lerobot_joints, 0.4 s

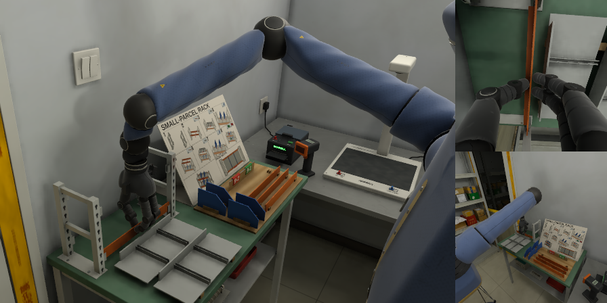R joints 109 8 -119 87 -64 20 -12, 817 75 59, 0 0 -100, -100 -1 0, 5, tips 0 -15 177, 15 12 177, -15 12 177. Torso joints 608. Base. Camera 150 787 769, 43 -79 -44, -86 -50 6
{"j1.pos": 109.2, "j2.pos": 7.6, "j3.pos": -119.1, "j4.pos": 86.7, "j5.pos": -64.5, "j6.pos": 19.9, "j7.pos": -11.6, "grip.pos": 3, "thumb_x.pos": 0.0, "thumb_y.pos": -15.0, "thumb_z.pos": 176.6, "index_x.pos": 15.2, "index_y.pos": 12.1, "index_z.pos": 176.7, "middle_x.pos": -15.2, "middle_y.pos": 12.0, "middle_z.pos": 176.7, "t1.pos": 607.9, "forward.pos": 0.0, "left.pos": 0.0, "turn_left.pos": 0.0}

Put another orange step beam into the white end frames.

{"j1.pos": 109.8, "j2.pos": 7.8, "j3.pos": -118.7, "j4.pos": 87.1, "j5.pos": -64.9, "j6.pos": 20.3, "j7.pos": -11.6, "grip.pos": 9, "thumb_x.pos": 0.0, "thumb_y.pos": -19.0, "thumb_z.pos": 176.8, "index_x.pos": 15.2, "index_y.pos": 16.1, "index_z.pos": 177.7, "middle_x.pos": -15.2, "middle_y.pos": 16.0, "middle_z.pos": 177.7, "t1.pos": 608.1, "forward.pos": 0.0, "left.pos": 0.0, "turn_left.pos": 0.0}
